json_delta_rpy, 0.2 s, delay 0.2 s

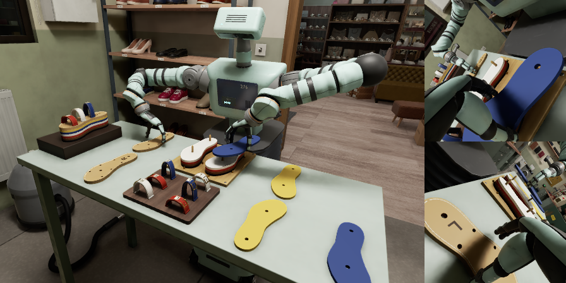R 348 -272 30, 4 1 -100, -2 100 1, 80, tips 13 -7 104, 17 86 105, 3 86 105. L 348 117 92, 5 -2 -100, 22 98 -1, 65, tips 13 -1 104, 18 -76 105, 3 -80 105. Base. Camera 1151 446 473, -81 -44 -40, -49 87 3

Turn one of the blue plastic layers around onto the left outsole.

{"left": {"position": {"x": 3.8, "y": -9.7, "z": -1.7}, "rotation": {"roll": 0.2, "pitch": 0.3, "yaw": 4.0}, "grip": 0.62}}
